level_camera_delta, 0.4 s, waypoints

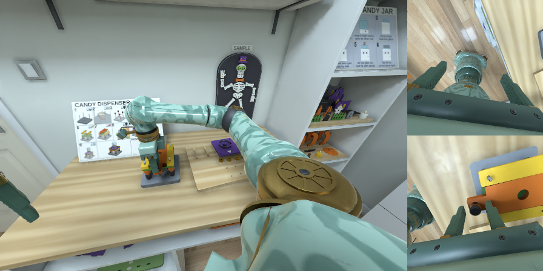R -177 358 371, 1 100 0, -18 0 98, 41. L -280 194 54, 0 100 0, 51 0 86, 110. Base. Head -60 32. Camera 479, 0 53 85, 100 0 0

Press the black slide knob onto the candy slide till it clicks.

R496482521500500500569 L500500500 B500500500
